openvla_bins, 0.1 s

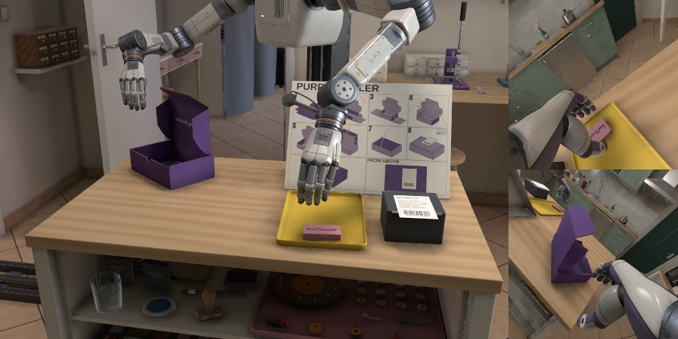R -351 -203 1662, 10 98 19, 10 18 -98, 78, tips 15 0 124, 21 93 125, 4 93 125, -12 94 122, -28 95 107. L 117 46 1147, -9 92 38, 31 -33 89, 62, tips 15 -8 124, 21 -86 126, 4 -86 125, -12 -85 122, -28 -88 109. Base. Camera 541, -1 -94 -34

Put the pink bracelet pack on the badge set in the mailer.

128 128 128 128 128 128 209 128 128 128 128 128 128 128 128 128 128 128 128 128 128 128 135 137 126 128 115 123 165 128 128 128 128 128 128 128 128 128 128 128 128 128 128 128 128 128 128
